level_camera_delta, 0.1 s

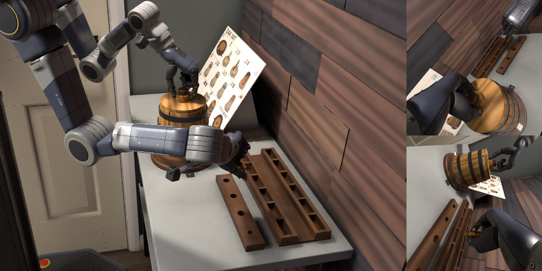R 104 574 839, 59 79 19, -16 -12 98, 2, tips 16 34 124, 16 58 126, 7 45 63, -10 43 57, -22 42 51. L -44 506 1116, 0 100 0, -98 0 22, 21, tips 15 -21 124, 15 -72 125, 6 -43 74, -10 -40 65, -21 -39 59. Base. Camera 703, 1 50 87, 100 -3 0

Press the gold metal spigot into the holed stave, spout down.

R487488522500511486498t501512496i502488496m500500500r499501499l500500499 L500500499500500500485t501487497i502514497m500500498r500500497l501500497 B500500500
